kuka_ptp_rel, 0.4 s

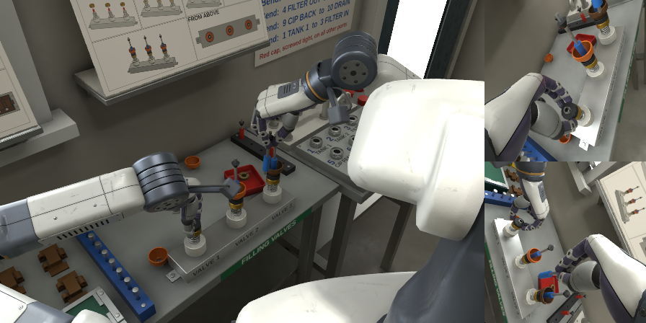R joints 85 21 -58 98 80 -77 -8, 533 49 1053, 24 6 -97, 20 97 11, 0, tips 15 41 124, 24 51 125, 6 53 125, -10 42 60, -21 40 54. L joints 92 67 -87 136 60 -76 66, 457 212 916, 0 0 -100, -99 11 0, 27, tips 16 -25 125, 24 -67 125, 6 -66 125, -10 -40 66, -21 -39 59. Torso joints 589. Base. Camera -88 152 1484, 79 -6 -61, -8 -100 0

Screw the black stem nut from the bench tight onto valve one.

R: PTP_REL {A1 0.09, A2 -0.10, A3 -0.05, A4 0.08, A5 -0.08, A6 -0.05, A7 0.18}
L: PTP_REL {A1 -0.07, A2 0.24, A3 -0.02, A4 0.19, A5 -0.09, A6 0.12, A7 0.00}
L: GRIP(19.9)
L: SET_thumb({thumb_x 0.5, thumb_y -7.0, thumb_z -1.5})
L: SET_index({index_x 0.0, index_y 2.9, index_z 0.1})
L: SET_middle({middle_x 0.0, middle_y 3.2, middle_z -0.1})
SET_base({forward 0.2, left -0.2, turn_left -0.03})
